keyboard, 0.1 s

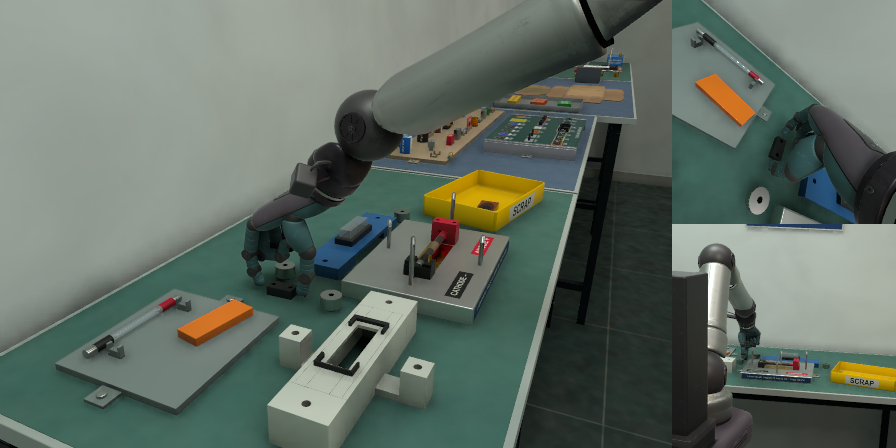R -71 327 637, 0 100 0, -90 0 43, 31, tips 15 15 124, 16 79 126, 6 44 71, -10 41 61, -22 39 55. Camera 346, 0 36 93, 100 0 0

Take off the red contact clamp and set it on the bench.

> d6 r11 w3 x1 ring 0 0 1
